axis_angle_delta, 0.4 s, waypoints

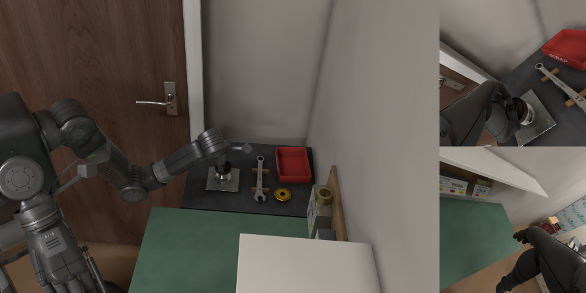R 429 82 377, 0 0 -100, 100 0 0, 96, tips 15 -12 123, 21 106 124, 4 106 125, -13 107 122, -28 104 102. L 92 642 74, 1 1 -100, 73 -69 0, 5, tips 17 -33 106, 18 -61 108, 7 -45 63, -10 -43 56, -22 -42 51. Base. Camera 884 70 1059, -60 43 -68, 57 82 0

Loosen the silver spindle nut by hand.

right position: -0.1 0.0 0.1
left position: -0.1 0.1 0.0; rotation: 0.00 0.02 -1.00 31.7; gripper: 1.2; thumb: 0.0 0.5 0.1; index: 0.0 -0.5 0.0; middle: 0.0 0.0 0.0; ring: 0.0 0.0 0.0; little: 0.1 0.0 0.0
base: 0.0 0.0 0.0
